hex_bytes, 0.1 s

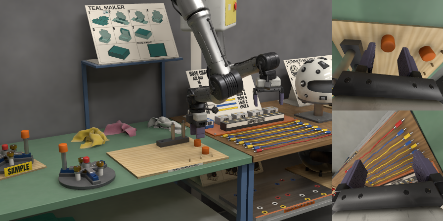R 423 451 1875, 6 100 3, -100 5 5, 94. L 128 606 1940, 1 100 0, 38 0 -93, 47. Base. Camera 672, 0 25 97, 100 2 0

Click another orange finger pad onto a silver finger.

8008008008008008000008017FF83A8008008007FB800800800
